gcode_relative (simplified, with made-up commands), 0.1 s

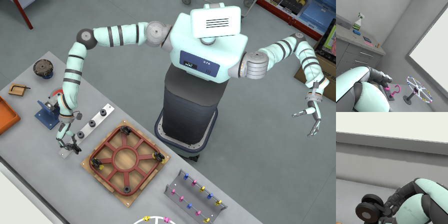R 644 -380 1007, 29 57 -77, 90 -45 1, 13, tips 13 24 104, 18 50 105, 3 51 105. L 219 496 1186, 85 -50 -19, -48 -87 12, 81, tips 13 10 103, 18 -89 104, 3 -89 105. Base. Camera 858 117 2313, -38 -12 -92, -39 92 4

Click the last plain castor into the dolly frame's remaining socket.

T1 G91 G1 X4.5 Y22.4 Z0.7 A0.0 B0.0 C0.0 S0.1
T1 M100 (thumb) -1.1 -3.0 1.3
T1 M100 (index) -0.5 2.4 1.3
T1 M100 (middle) 0.0 1.0 0.0
T2 G91 G1 X0.2 Y0.4 Z-0.2
